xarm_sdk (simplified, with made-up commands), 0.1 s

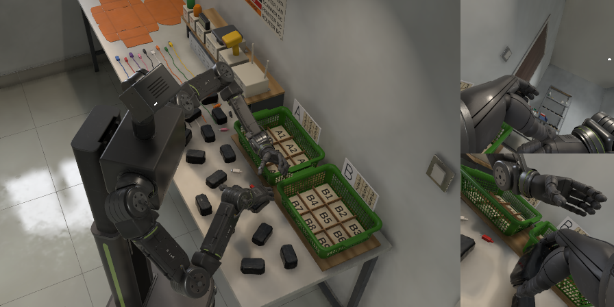R 385 137 935, 6 25 -97, 59 77 23, 74, tips 13 -4 105, 17 83 105, 3 83 105, -11 79 102, -24 78 91. L 412 180 1055, -3 -100 -1, -86 3 -50, 66, tips 13 0 105, 18 -79 106, 3 -79 105, -10 -79 102, -24 -80 90. Base. Camera 543 -971 2370, -16 66 -73, 97 25 1
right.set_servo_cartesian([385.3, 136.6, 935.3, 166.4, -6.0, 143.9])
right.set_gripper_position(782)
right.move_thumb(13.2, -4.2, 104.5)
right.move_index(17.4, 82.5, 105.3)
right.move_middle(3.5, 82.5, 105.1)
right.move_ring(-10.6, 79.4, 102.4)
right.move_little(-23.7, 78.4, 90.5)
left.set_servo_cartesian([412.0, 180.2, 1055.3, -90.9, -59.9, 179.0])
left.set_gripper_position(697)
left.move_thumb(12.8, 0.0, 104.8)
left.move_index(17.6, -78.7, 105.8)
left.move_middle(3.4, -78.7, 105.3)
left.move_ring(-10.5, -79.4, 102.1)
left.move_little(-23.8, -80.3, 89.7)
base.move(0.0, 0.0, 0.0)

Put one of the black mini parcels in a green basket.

right.set_servo_cartesian([405.1, 95.2, 981.7, 152.4, -15.3, 137.4])
right.set_gripper_position(624)
right.move_thumb(13.1, 15.7, 106.5)
right.move_index(17.2, 71.6, 106.6)
right.move_middle(3.4, 75.8, 105.2)
right.move_ring(-10.5, 77.4, 102.4)
right.move_little(-23.7, 78.3, 90.6)
left.set_servo_cartesian([428.6, 145.2, 1054.5, -91.7, -59.9, 179.2])
left.set_gripper_position(693)
left.move_thumb(13.0, -0.5, 104.5)
left.move_index(17.6, -78.9, 105.8)
left.move_middle(3.4, -78.3, 105.3)
left.move_ring(-10.5, -79.0, 102.2)
base.move(0.0, -0.1, 0.0)
